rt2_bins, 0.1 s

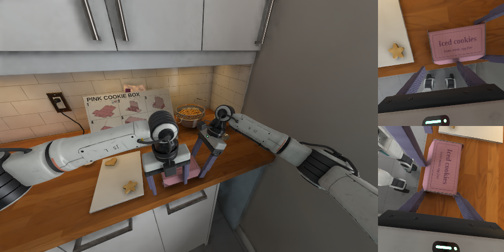R 524 -143 22, -6 42 -91, 99 14 0, 93. L 441 -20 47, 10 0 -100, 14 -99 1, 99. Base. Camera 157 -21 458, 83 -20 -52, -23 -97 0

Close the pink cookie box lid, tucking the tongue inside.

0 128 128 128 128 128 128 86 129 128 126 128 130 128 57 128 128 128
